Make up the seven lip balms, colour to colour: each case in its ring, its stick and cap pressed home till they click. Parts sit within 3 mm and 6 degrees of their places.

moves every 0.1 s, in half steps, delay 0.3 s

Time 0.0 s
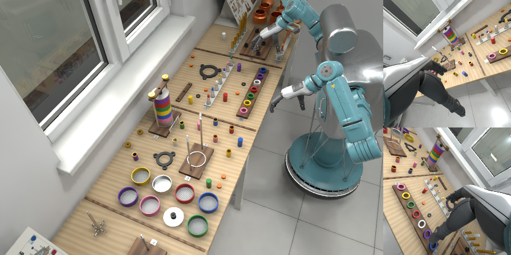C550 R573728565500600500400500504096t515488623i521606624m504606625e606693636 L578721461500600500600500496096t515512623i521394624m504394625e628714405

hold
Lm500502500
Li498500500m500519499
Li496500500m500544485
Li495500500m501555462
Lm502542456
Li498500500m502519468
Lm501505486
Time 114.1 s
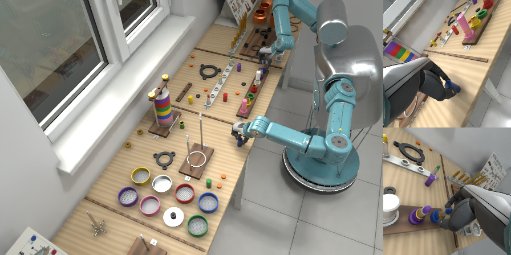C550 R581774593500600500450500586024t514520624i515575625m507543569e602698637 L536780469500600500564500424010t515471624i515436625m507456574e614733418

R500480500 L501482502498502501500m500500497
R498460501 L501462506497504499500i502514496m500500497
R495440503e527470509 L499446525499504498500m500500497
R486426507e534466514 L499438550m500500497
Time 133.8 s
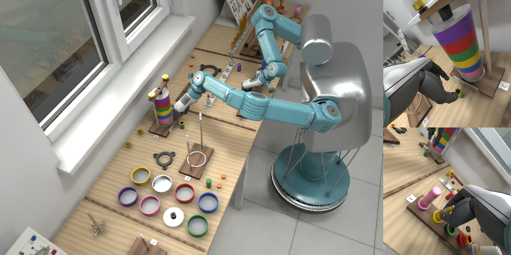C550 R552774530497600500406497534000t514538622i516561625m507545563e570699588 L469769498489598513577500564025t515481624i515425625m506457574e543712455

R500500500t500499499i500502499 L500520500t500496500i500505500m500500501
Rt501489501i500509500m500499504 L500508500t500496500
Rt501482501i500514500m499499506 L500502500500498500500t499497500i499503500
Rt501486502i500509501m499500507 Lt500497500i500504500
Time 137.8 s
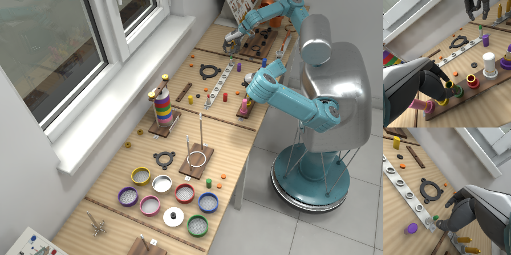C550 R537764613500600500402500517025t515519624i515575625m506543574e622722649 L558770542506599516594500465008t516469624i515438625m506455563e551696464

L500520500
L500520500
L500516500
L500510500
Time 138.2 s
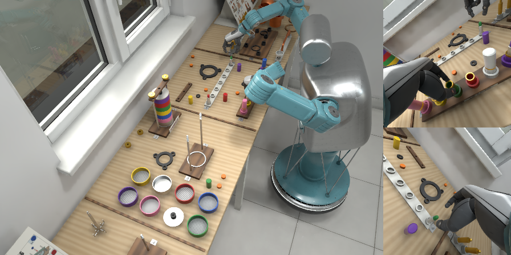C550 R537764613500600500402500517025t515519624i515575625m506543574e622722649 L557775543506599516594500465008t516469624i515438625m506455563e549698465

L500504500
hold
hold
R501528502t500505500i499496500e504502500 Lt500493498i501507498
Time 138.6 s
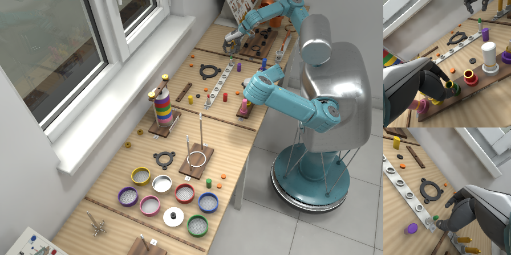C550 R537764613500600500402500517025t515519624i515575625m506543574e622722649 L557778543506599516594500465008t516469624i515438625m506455563e548700466

R503556501500498500500 Lt500499500i500501500
R503566501i500496500 Lt500501500i500499500
R502558499t500504500i500495500 Lt500502500i500498500
R500538500 Lt500502500i500498500
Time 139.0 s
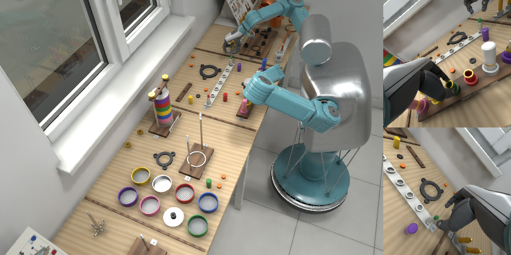C550 R537766613500600500402500517024t515520624i515574625m506543574e623722649 L557778542506599516594500466008t516470624i515437625m506455563e548700466

R500520500t500503500i500496500 Lt500502500i500497500
Rt500504500i500495500 Lt500508500i500492500m500502503
R500502500i500495500 Li500492500m500501503
Rt500504500i500495500 Lm500502508
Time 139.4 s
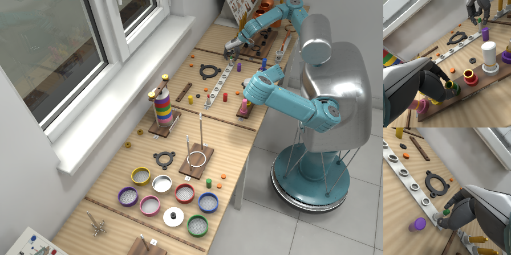C550 R537777613500600500401500516016t515525624i515569625m506543574e623726650 L557778543506599516594500466012t515472624i515435625m506455563e548700466

Rt500504500i500495500 Lt500503500i500497500m500501507
Rt500504500i501495500 Lm500500506
Rt500504500i501495500 Lm500499504
Rt500504500i501495500
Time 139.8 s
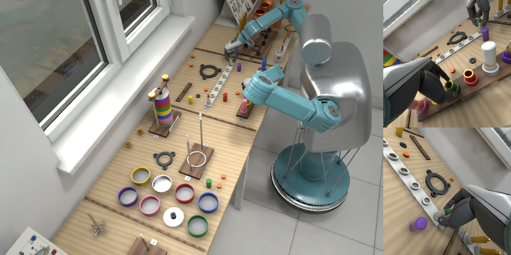C550 R537778613500600500401500516010t515529624i515564625m506543574e623726650 L557778543506599516594500466022t515479624i515427625m506456567e548700466

Rt500503499i500496499
Rt501509497i501491496m500500498
Rt501515495i502485494m500500497
Rm500500497
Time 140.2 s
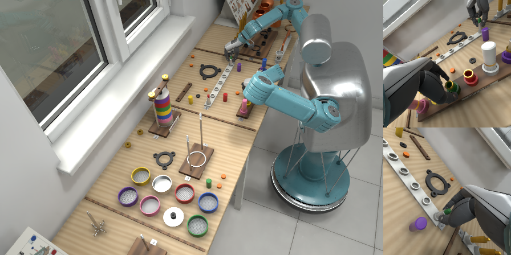C550 R537778613500600500401500516004t515532625i516560626m506543574e623726650 L557778543506599516594500466024t515480624i515426625m506456574e548700466

Rt501515495m500500497
R500494500500502500500m500500497 L500494500
R500474500501510502500m500500497 L500474500498496501500
R502456490501516502500m500500497 L498452496496494502500e520466494
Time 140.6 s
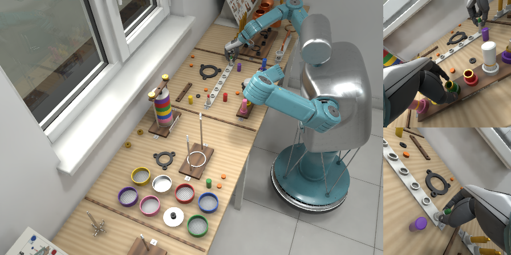C550 R537778613500600500401500516003t515533624i516558625m506543571e623726650 L557778543506599516594500466024t515480624i515426625m506456574e548700466

R511448465500518500500e478468491 L495430489496494502500e524456477
R519452436500518500500m500500497 L489420474497494499500e524458454
R525464413500518500500 L477424446497492499500e521466427
R527478399500518500500m500500497 L465442422496492502500e518480403
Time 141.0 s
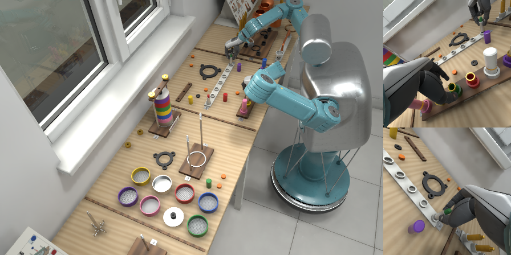C550 R538773613499600500403499523003t515533624i516558625m506544568e622725650 L557773542505599515595500468024t515480624i515426625m506456574e550697466

R529488393500518500500 L457466407496494502500e514500392
R531492392499518498500 L454486400496494500500e515514389
R531494392499518498500m500501498 L453498398496492500500
R529496393500518500500 L455506397496492500500
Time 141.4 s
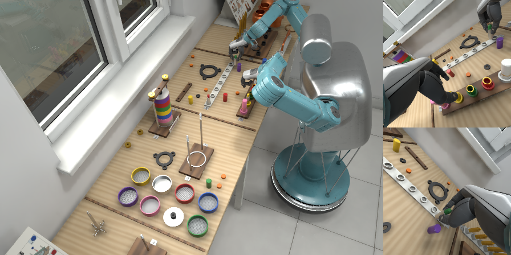C550 R542765596499600500406499535003t515533624i516558625m506544565e612715645 L552757532504599513596500473024t515481624i515426625m506456574e555690451

R531496392500518500500 L455510397496494500500
R531496392499518498500e422454387 L453510398496494502500e537542400
R531494392499518498500e434456379 L453510398496492502500e543544408
R529496398500518500500e447466379 L455510397496492502500e547548416
